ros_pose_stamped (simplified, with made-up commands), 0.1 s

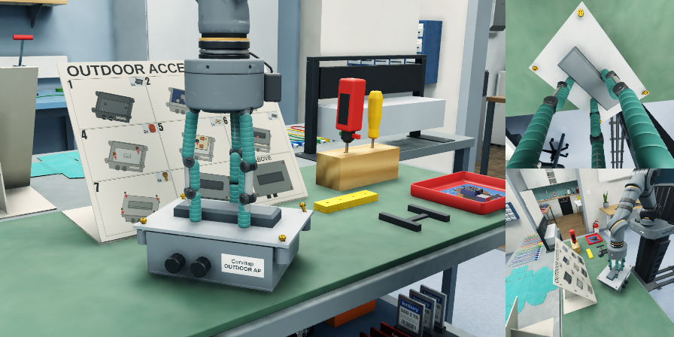R 484 319 94, 0 0 -100, 57 -82 0, 62. Camera -75 696 314, 77 -59 -24, -60 -80 1
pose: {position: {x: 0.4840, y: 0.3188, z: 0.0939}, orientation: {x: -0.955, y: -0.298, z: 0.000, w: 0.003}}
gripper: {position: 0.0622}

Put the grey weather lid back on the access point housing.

pose: {position: {x: 0.4834, y: 0.3197, z: 0.0939}, orientation: {x: -0.955, y: -0.298, z: -0.001, w: 0.003}}
gripper: {position: 0.0500}
